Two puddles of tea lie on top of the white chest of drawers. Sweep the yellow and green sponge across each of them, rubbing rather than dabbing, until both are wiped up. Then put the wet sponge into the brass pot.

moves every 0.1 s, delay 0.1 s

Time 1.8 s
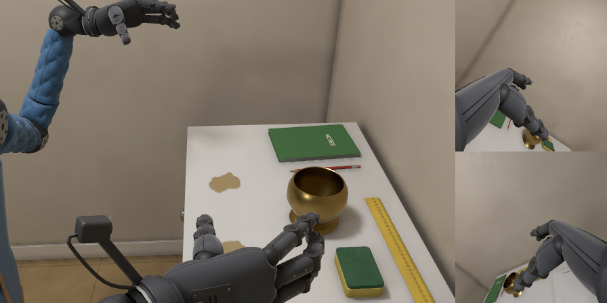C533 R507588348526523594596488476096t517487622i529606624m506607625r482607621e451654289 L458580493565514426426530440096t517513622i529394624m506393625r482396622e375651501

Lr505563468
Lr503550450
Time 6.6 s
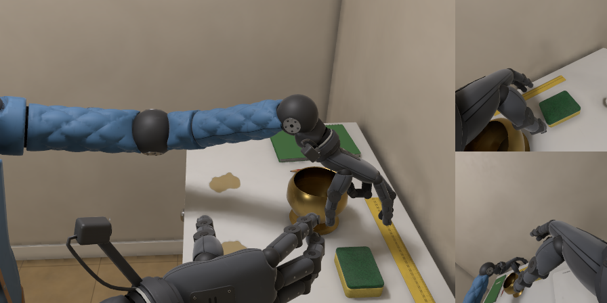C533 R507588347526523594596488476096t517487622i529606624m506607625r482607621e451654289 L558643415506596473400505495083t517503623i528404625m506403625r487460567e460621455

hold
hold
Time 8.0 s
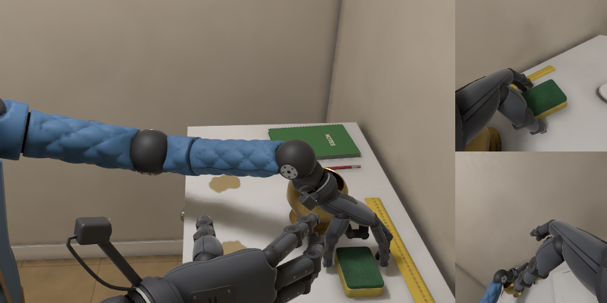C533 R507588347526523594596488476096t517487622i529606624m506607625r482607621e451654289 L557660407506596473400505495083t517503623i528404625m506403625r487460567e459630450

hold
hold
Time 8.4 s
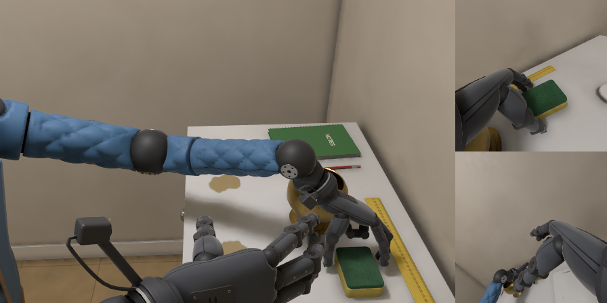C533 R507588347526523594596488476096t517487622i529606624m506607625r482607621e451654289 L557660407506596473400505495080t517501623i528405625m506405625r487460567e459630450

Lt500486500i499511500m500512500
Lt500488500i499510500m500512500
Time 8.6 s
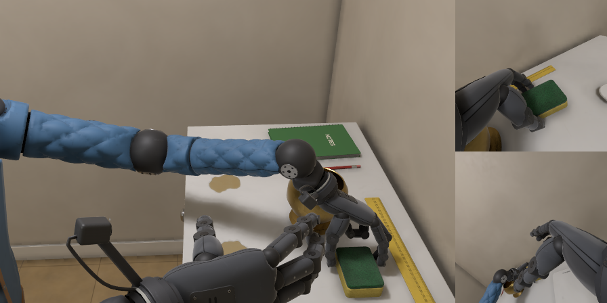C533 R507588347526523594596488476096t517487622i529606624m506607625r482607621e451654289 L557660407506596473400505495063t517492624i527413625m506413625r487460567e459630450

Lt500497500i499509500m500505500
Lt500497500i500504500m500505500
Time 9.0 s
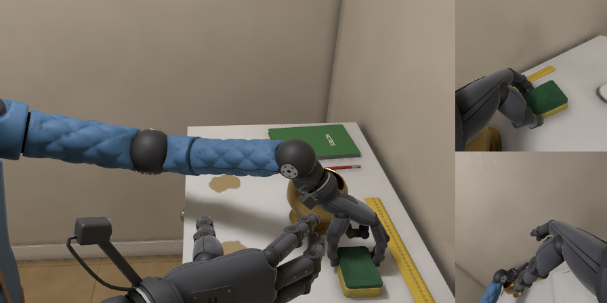C533 R507588347526523594596488476096t517487622i529606624m506607625r482607621e451654289 L558660407506596473400505495055t517490624i527418625m506419625r487460567e459630450

Lt500496500
Lt500495500
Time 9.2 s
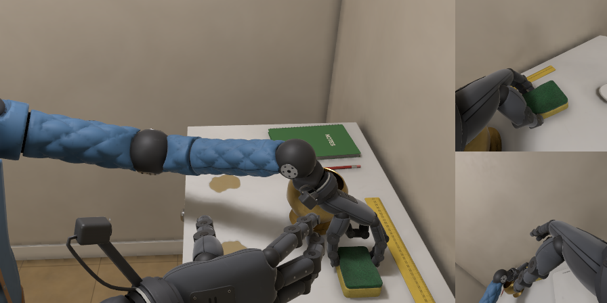C533 R507588347526523594596488476096t517487622i529606624m506607625r482607621e451654289 L558660407506596473400505495053t517490624i527420625m506420625r487460567e459630450

hold
hold
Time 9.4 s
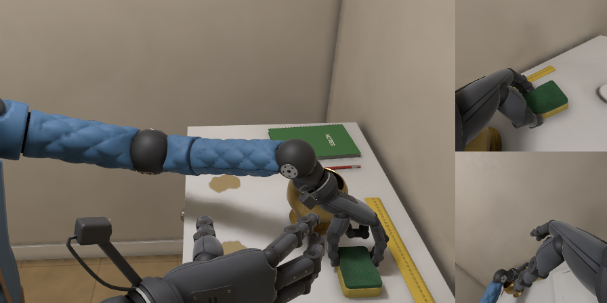C533 R507588347526523594596488476096t517487622i529606624m506607625r482607621e451654289 L558660407506596473400505495053t517489624i527420625m506420625r487460567e459630450

Lt501487499i499507499m500507498r500500499
Lt502473495i499514497m500514496r500500497
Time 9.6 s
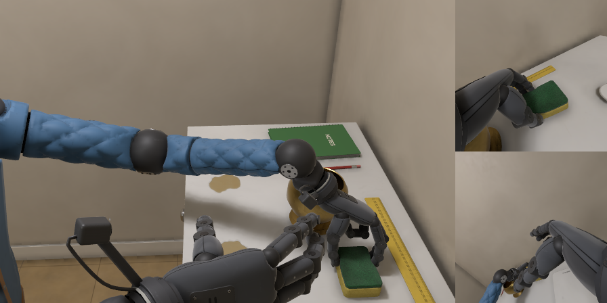C533 R507588347526523594596488476096t517487622i529606624m506607625r482607621e451654289 L557660407506596473400505495050t517487624i526421625m506421625r487460567e459630450

L495494499500501499500t502467492i499518496m500517495
L490485498500504499500t502476494i499514498m500514497r500500497e500496508
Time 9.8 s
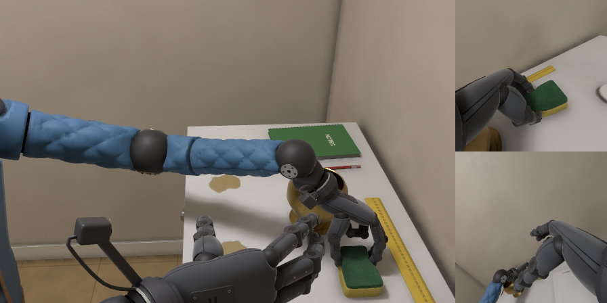C533 R507588347526523594596488476096t517487622i529606624m506607625r482607621e451654289 L557660407507596473400505495031t517476622i526428624m506428623r487460564e459631451

L482480497500508500500t501488498i499508499m500509499r500500497
L473480495500512500500t500495500i500505500m500506500r500500497
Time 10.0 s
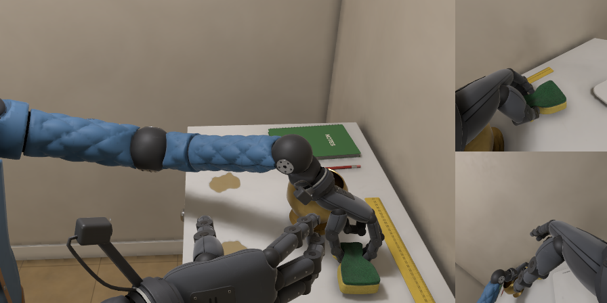C533 R507588347526523594596488476096t517487622i529606624m506607625r482607621e451654289 L555657406506596473400506499026t517473622i526430624m506430623r487460563e459630453

L467487493500515501500t500496500m500505500r500500497
L465494493500517501500t500496500i500504500r500500497
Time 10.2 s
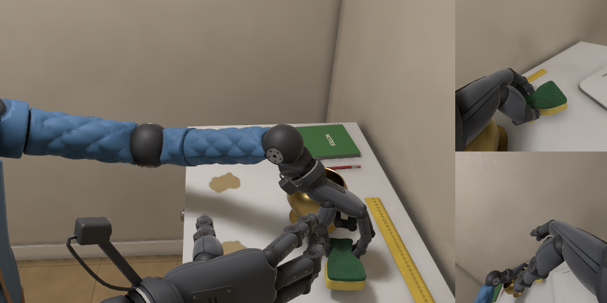C533 R507588347526523594596488476096t517487622i529606624m506607625r482607621e451654289 L547653405502596473401506511031t517477623i526430624m506430624r487460561e456631459

L464499496500518500500t500496500
L464500502500518500500t501496499m500504499r500499499
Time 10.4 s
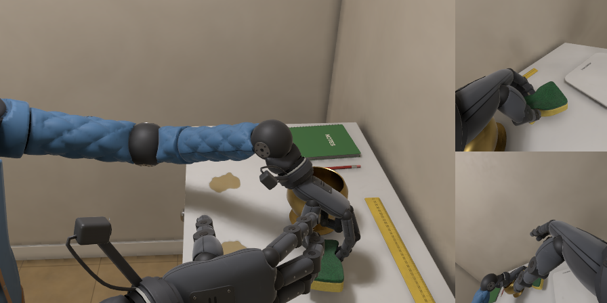C533 R507588347526523594596488476096t517487622i529606624m506607625r482607621e451654289 L539653404499596473403506524033t516480624i526430625m506430625r487460559e454634463

L465501509499518501500t501495499i500503499r500499501
L467502514499517501500t501494499i500503500r500499502
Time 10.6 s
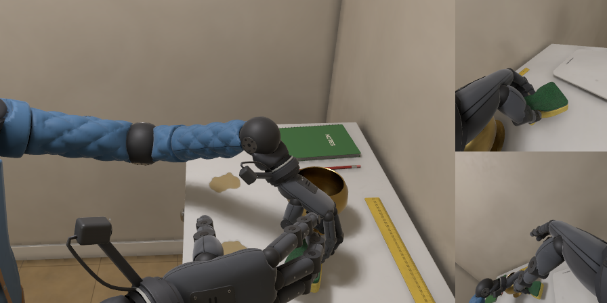C533 R507588347526523594596488476096t517487622i529606624m506607625r482607621e451654289 L531653406495596473407506537036t516482624i526430625m506430625r487459559e451636468

L471504515500516501500t500494500m500503500r500500503
L474506513500514501500i500503500r500501503
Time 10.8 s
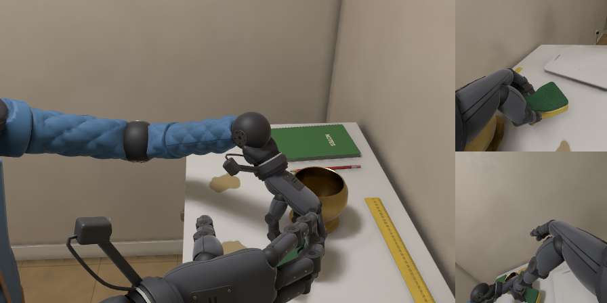C533 R507588347526523594596488476096t517487622i529606624m506607625r482607621e451654289 L525654409492596474412506548037t516483624i526429625m506430625r487459561e447638473

L478508510500511501500r500501503
L482508507500509500500t501493499
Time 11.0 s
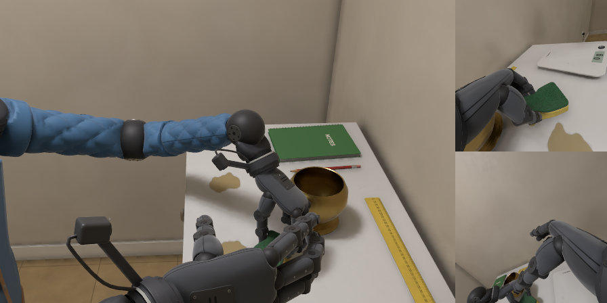C533 R507588347526523594596488476096t517487622i529606624m506607625r482607621e451654289 L520656411489596475417505555038t516484625i526429625m506429626r487460563e445639476

L487505504500507500500i500503499
L494502502r500500501
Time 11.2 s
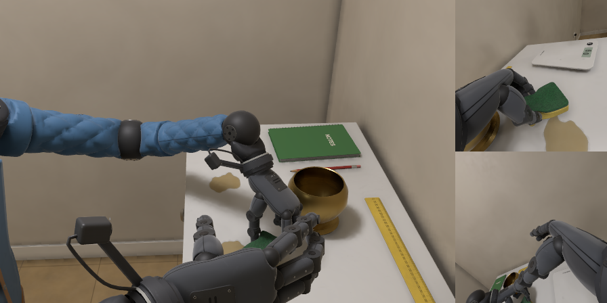C533 R507588347526523594596488476096t517487622i529606624m506607625r482607621e451654289 L518657412489596475419506559038t516484624i526429625m506429626r487460564e444640477

hold
Lr500500501
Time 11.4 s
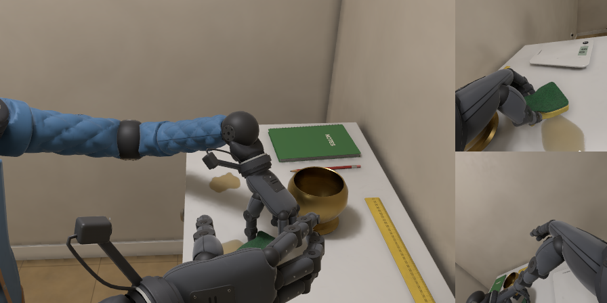C533 R507588347526523594596488476096t517487622i529606624m506607625r482607621e451654289 L517658413488596475420505560039t516484624i526429625m506429626r487460564e443640478

hold
Lr500500501
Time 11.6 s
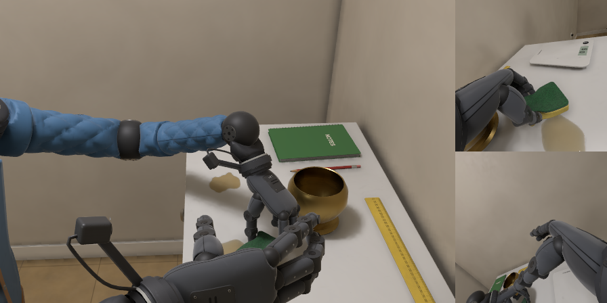C533 R507588347526523594596488476096t517487622i529606624m506607625r482607621e451654289 L517658412488596475420505560039t516484624i526429625m506429626r487460565e443640477

hold
L499499499
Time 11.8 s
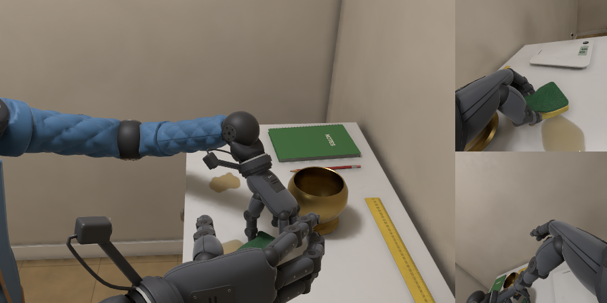C533 R507588347526523594596488476096t517487622i529606624m506607625r482607621e451654289 L517658412488596475420505560039t516484624i526429625m506429626r487460565e443640477

hold
hold
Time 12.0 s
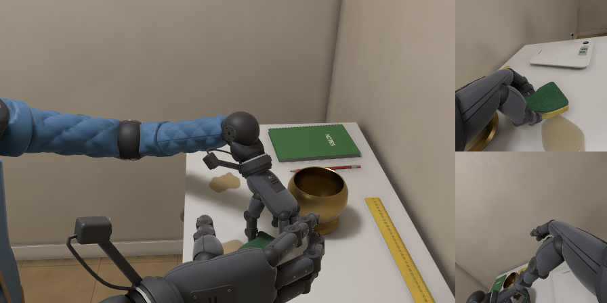C533 R507588347526523594596488476096t517487622i529606624m506607625r482607621e451654289 L517658412488596475420505560039t516484624i526429625m506429626r487460565e443640477

hold
L499507500
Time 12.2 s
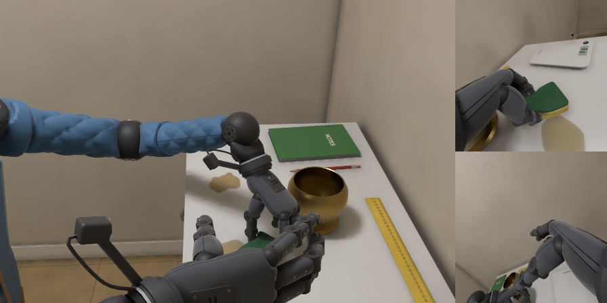C533 R507588347526523594596488476096t517487622i529606624m506607625r482607621e451654289 L517658412488596475420505560039t516484624i526429625m506429626r487460565e443640477

L498513501
L492510505
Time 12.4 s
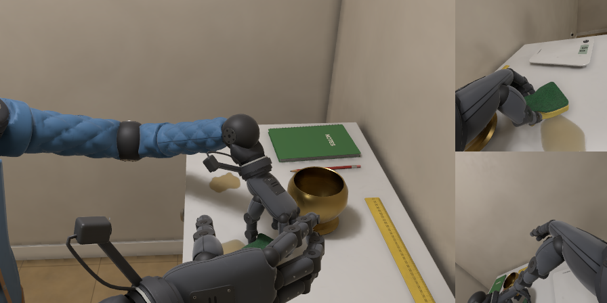C533 R507588347526523594596488476096t517487622i529606624m506607625r482607621e451654289 L517661412488596475420505560039t516484624i526429625m506429626r487460565e442642477

L485504511
L478503516e483501520
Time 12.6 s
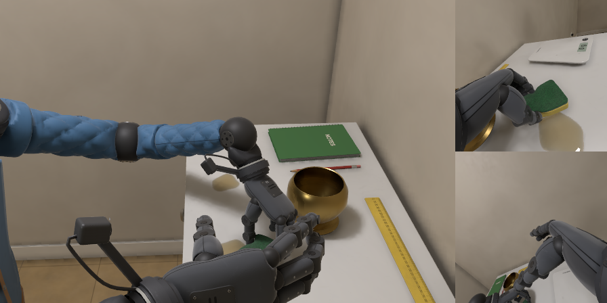C533 R507588347526523594596488476096t517487622i529606624m506607625r482607621e451654289 L515661414488596475420506560039t517484624i526428625m506429626r487460565e440642480

L473502519
L472502520
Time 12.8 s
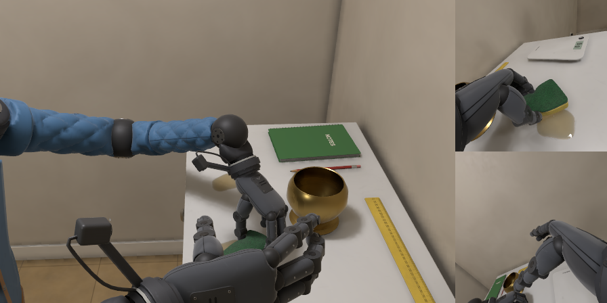C533 R507588347526523594596488476096t517487622i529606624m506607625r482607621e451654289 L511661417488596475420506560039t517483624i526428625m506429626r487460565e438642483

L472502519
L476501517
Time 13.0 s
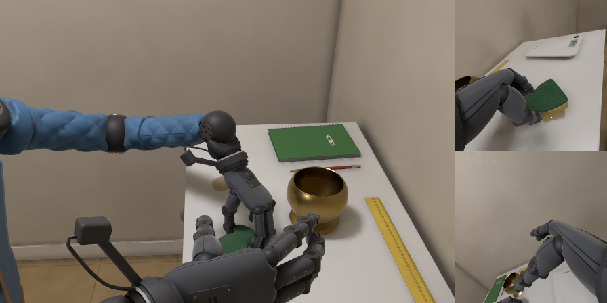C533 R507588347526523594596488476096t517487622i529606624m506607625r482607621e451654289 L504661422489596475420506560039t517483624i526428625m506429626r487460565e430642490

L480501513
L485501503
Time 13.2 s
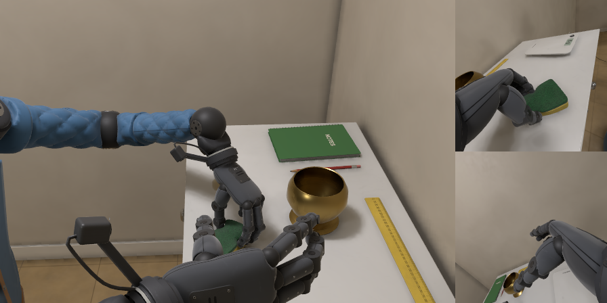C533 R507588347526523594596488476096t517487622i529606624m506607625r482607621e451654289 L501661425489596475420506560039t517483624i526428625m506429626r487460565e428642492

L489501494
L499501489
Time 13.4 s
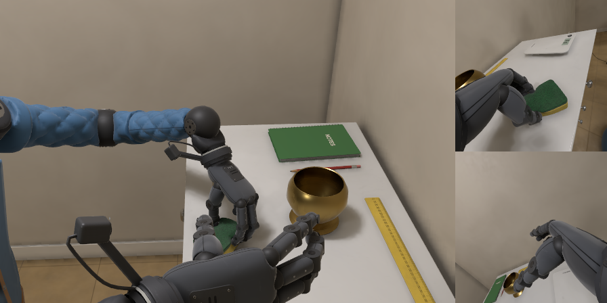C533 R507588347526523594596488476096t517487622i529606624m506607625r482607621e451654289 L498661424488596475420506560039t516484624i526428625m506429626r487460565e426642494

L510501487
L518501484
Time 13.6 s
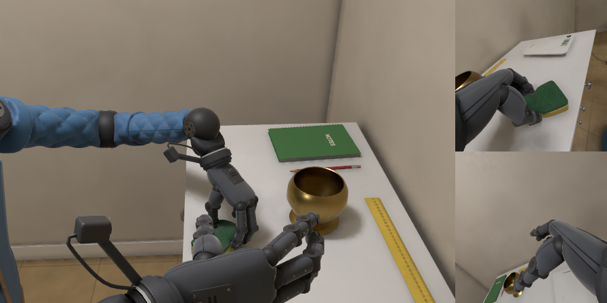C533 R507588347526523594596488476096t517487622i529606624m506607625r482607621e451654289 L500662422488596475420505560039t516485624i526429625m506430625r487460565e428643491

L521501483
L519500484
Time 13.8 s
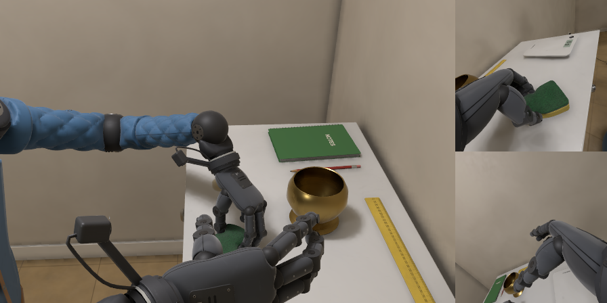C533 R507588347526523594596488476096t517487622i529606624m506607625r482607621e451654289 L505662418487596475420505560039t517485624i526429625m506430625r487460565e433643487

L516498488
L507491498
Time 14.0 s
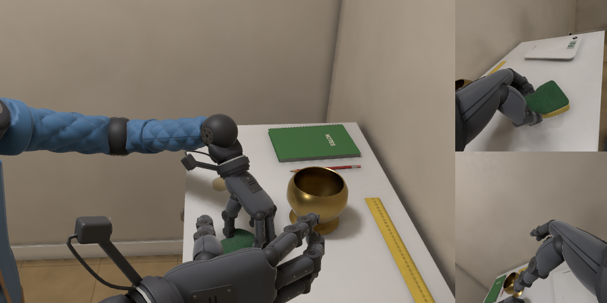C533 R507588347526523594596488476096t517487622i529606624m506607625r482607621e451654289 L508661416487596475420505560039t517485624i526429625m506430625r487460565e436643484

L498482511
L493478527
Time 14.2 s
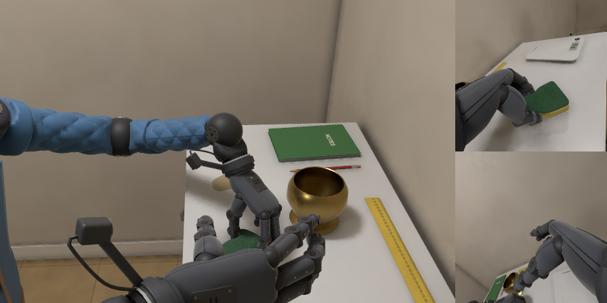C533 R507588347526523594596488476096t517487622i529606624m506607625r482607621e451654289 L509659417487596476420505560039t517485624i526429625m506430626r487460565e437642484

L491481540
L491490548
